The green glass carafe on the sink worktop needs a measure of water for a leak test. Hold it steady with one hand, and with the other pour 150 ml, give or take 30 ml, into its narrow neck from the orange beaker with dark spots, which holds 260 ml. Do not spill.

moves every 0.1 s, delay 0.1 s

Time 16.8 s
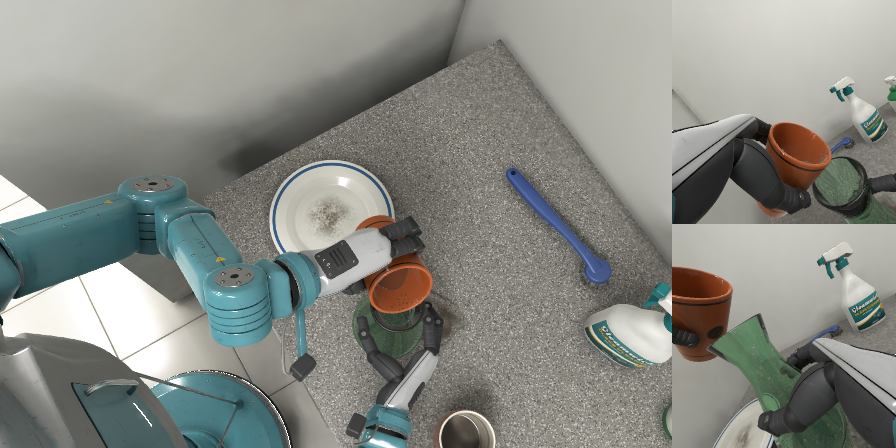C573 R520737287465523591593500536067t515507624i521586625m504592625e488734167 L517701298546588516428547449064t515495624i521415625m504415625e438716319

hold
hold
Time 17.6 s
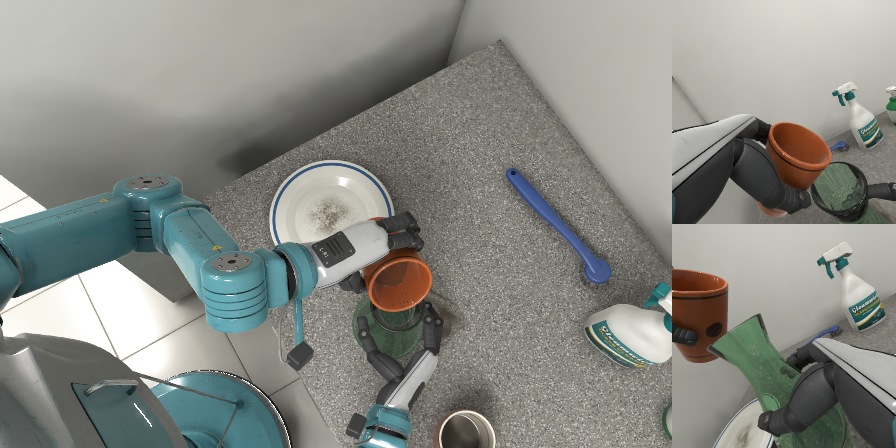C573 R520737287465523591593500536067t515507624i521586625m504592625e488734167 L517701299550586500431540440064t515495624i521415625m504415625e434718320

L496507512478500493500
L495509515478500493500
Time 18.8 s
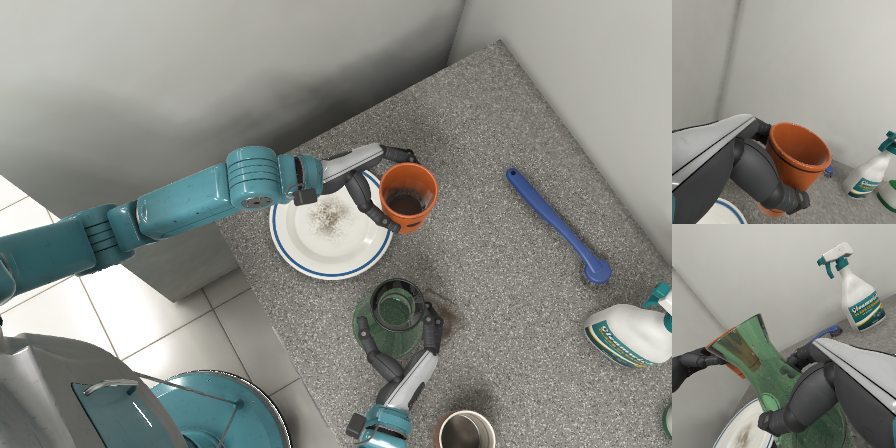C573 R520737287465523591593500536067t515507624i521586625m504592625e488734167 L527722327577544454449500414064t514494624i521415625m504415625e412733315

L519531542500491500500
L519529543501490500500
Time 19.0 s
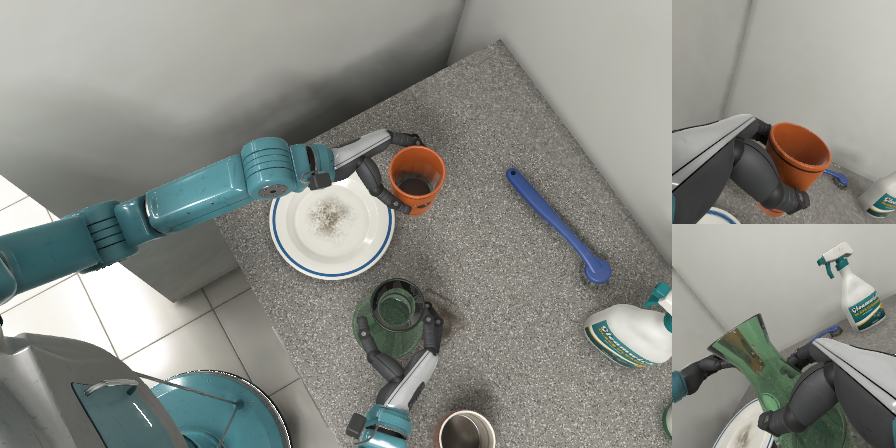C573 R520737287465523591593500536067t515507624i521586625m504592625e488734167 L531728336580542458454500411064t514494624i521415625m504415625e413733315

L518529543501490500500
L517529542501490500500e522487505
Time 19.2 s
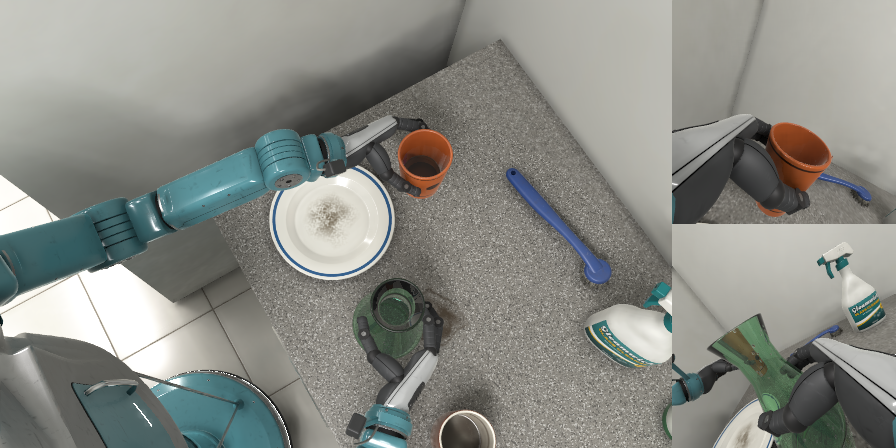C573 R520737287465523591593500536067t515507624i521586625m504592625e488734167 L536736348584542465462499408064t514494624i521415625m504415625e419730316

L516528540501490501500e525485505
L514526534501491501500t503476498m500508499e525485502
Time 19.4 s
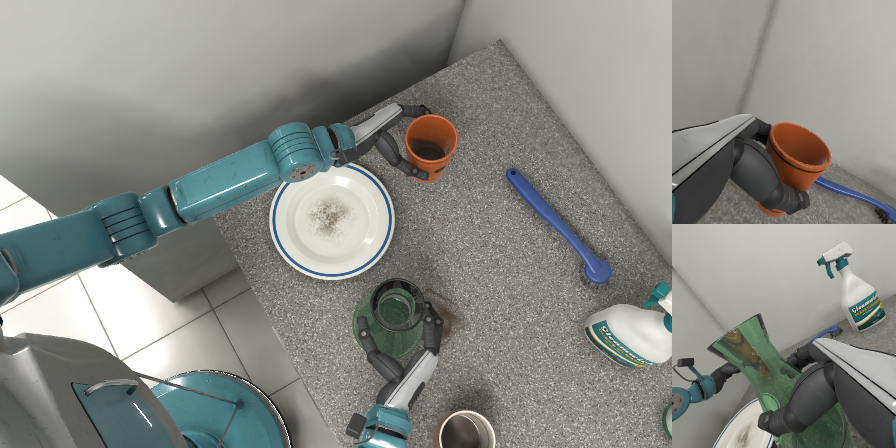C573 R520737287465523591593500536067t515507624i521586625m504592625e488734167 L538741355586542469467499406064t514494624i521415625m504415625e421729317

L512522526501492500500e523486501
L508517518501495500500e518487501
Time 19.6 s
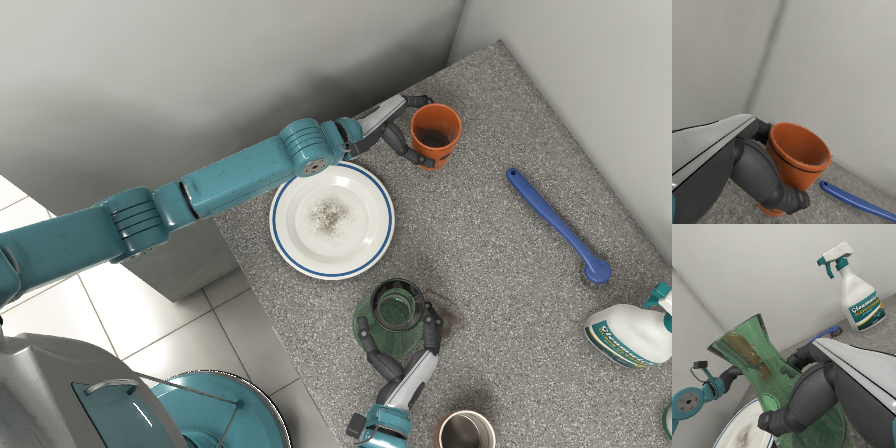C573 R520737287465523591593500536067t515507624i521586625m504592625e488734167 L541747362587542475473499404064t514494624i521415625m504415625e426725318

L506513511501497501500e514489501
L504509506
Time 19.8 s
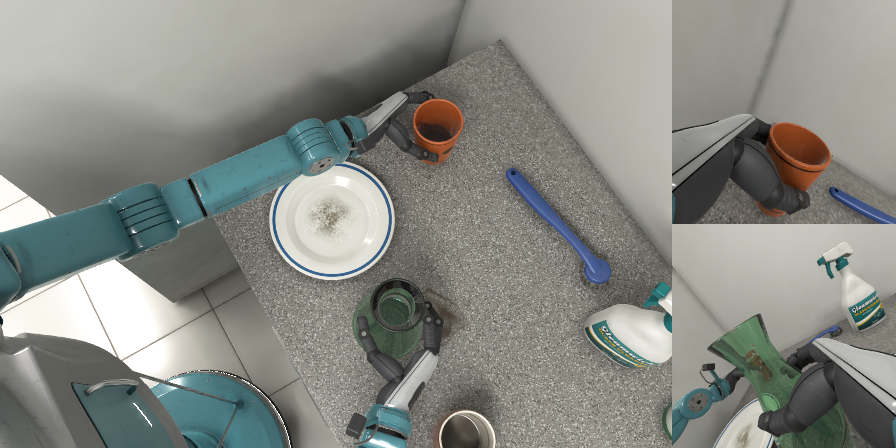C573 R520737287465523591593500536067t515507624i521586625m504592625e488734167 L542750365588542478475500403064t514494624i521415625m504415625e430723318

L502505503
L501501502
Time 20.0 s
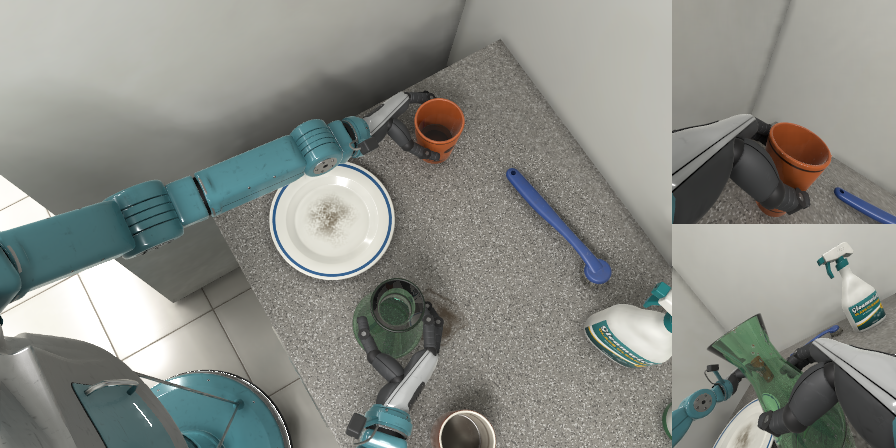C573 R520737287465523591593500536067t515507624i521586625m504592625e488734167 L543752366588542479476500403064t514494624i521415625m504415625e433720319

hold
hold
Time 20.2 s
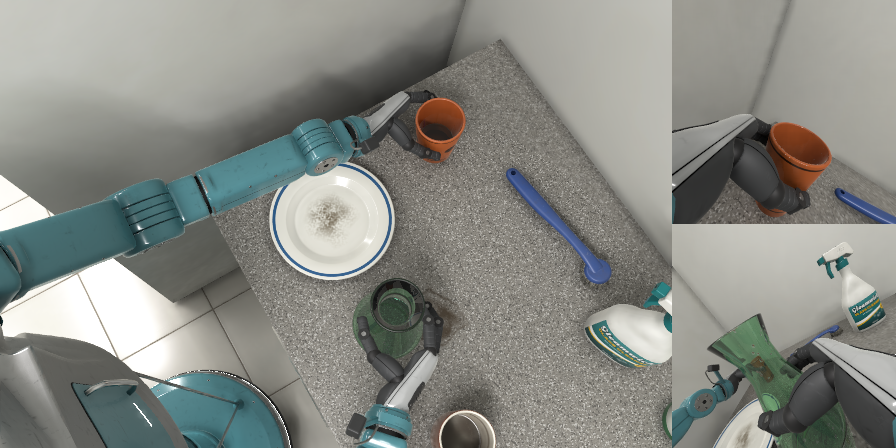C573 R520737287465523591593500536067t515507624i521586625m504592625e488734167 L543752366588543479476500403064t514494624i521415625m504415625e433720319

L499500500
hold
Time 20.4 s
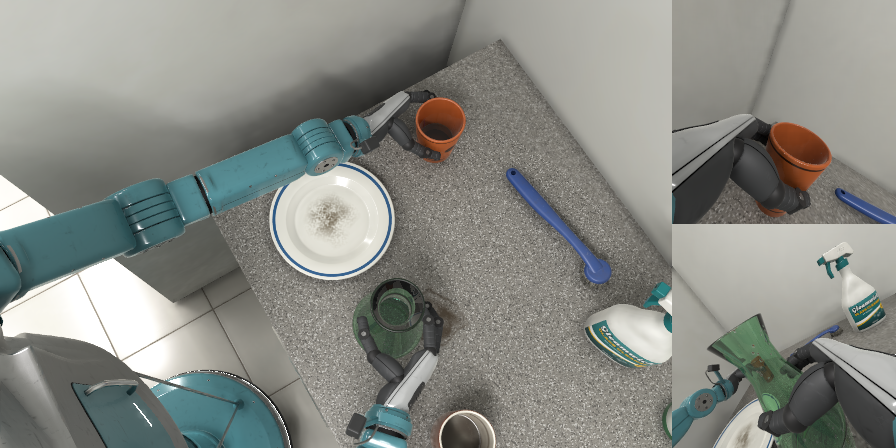C573 R520737287465523591593500536067t515507624i521586625m504592625e488734167 L543752366588543479476500403064t515494624i521415625m504415625e433720319

hold
Rt500511500i500493500m500496500 L500501500t502488500i500508500m500504500
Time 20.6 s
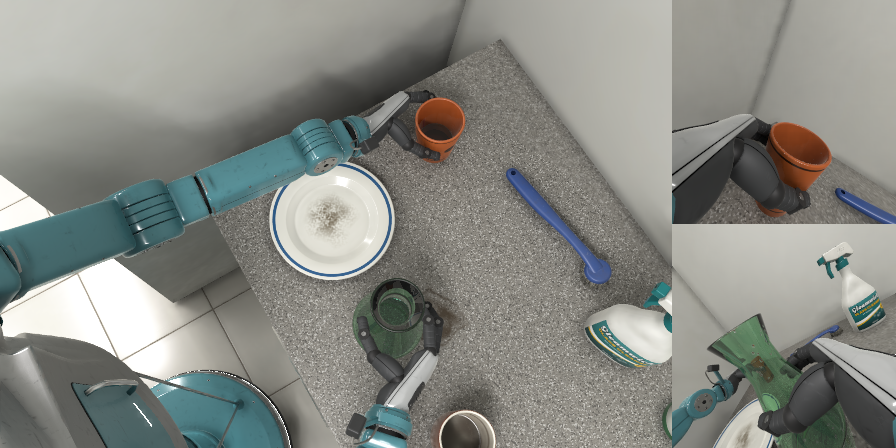C573 R520737287465523591593500536067t515507624i521586625m504592625e488734167 L543753366588543479476500403064t515494624i521415625m504415625e433720319

Rt500499500i500499500m500499500 Lt499500500i500501500m500501500
Ri500501500m500501500 Lt500501500i500499500m500499500
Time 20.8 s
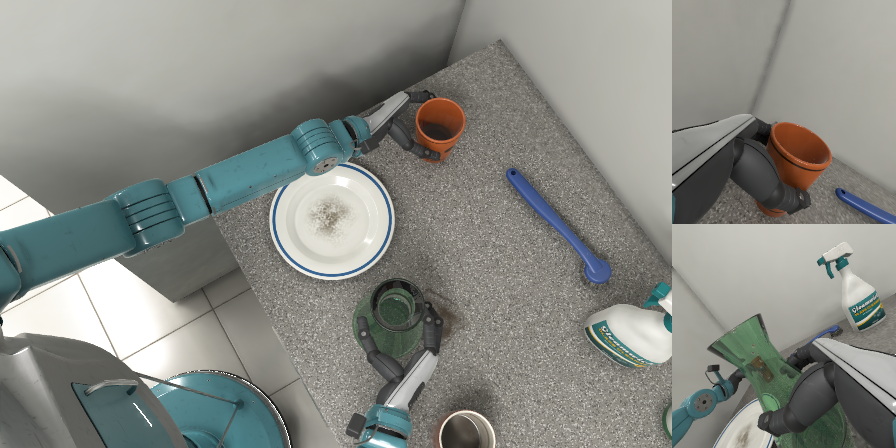C573 R520737287465523591593500536068t515507624i521586625m504592625e488734167 L543753366588543479476500403065t515495624i521414625m504415625e433720319

Rt500499500i500502500m500502500 Lt500501500i500498500m500498500
Rt500499500i500502500m500502500 Lt500501500i500498500m500497500
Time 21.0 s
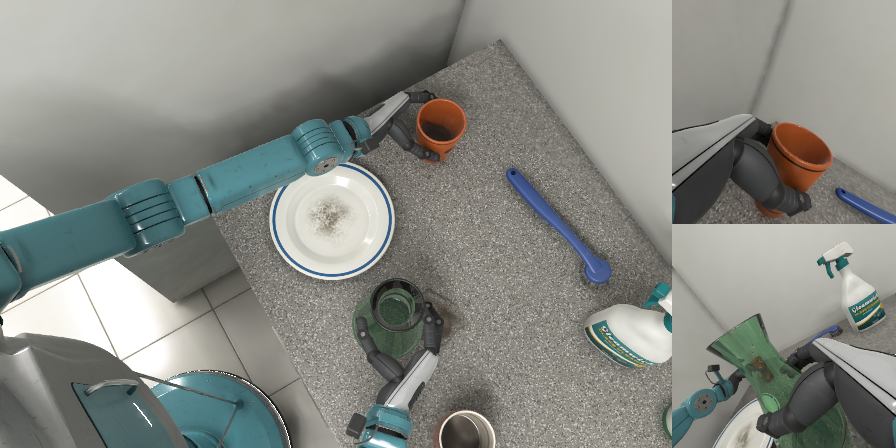C573 R520737287465523591593500536070t516505624i521587625m504593625e488734167 L543753366588543479476500403068t514497624i521413625m504414625e433720319

Rt500498500i500503500m500503500 Lt500502500i500498500m500497500
Rt499490500i500508500m500508500 Lt500508500i500491500m500491500
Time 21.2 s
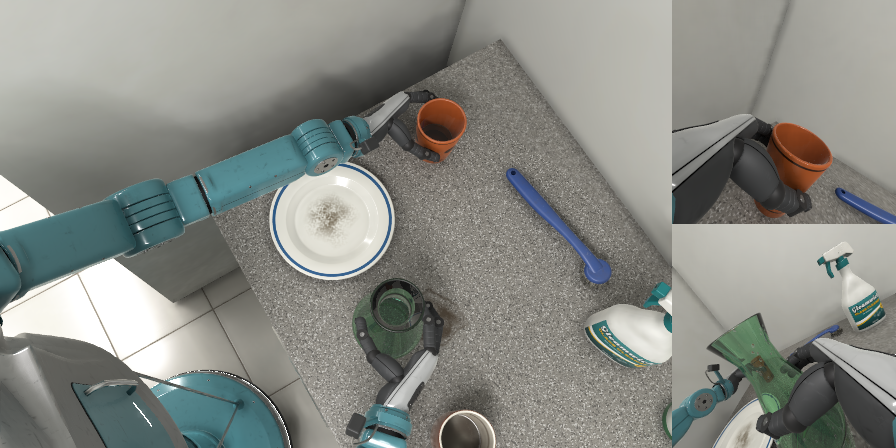C573 R519737287465523591593500536073t516504624i521589625m504595625e488734168 L543753366588543479476500403071t514498624i521412625m504412625e433720319

Rt499488500i500511500m500510500 Lt501509500i500489500m500489500
Rt500491500m500507500 Lt501506500
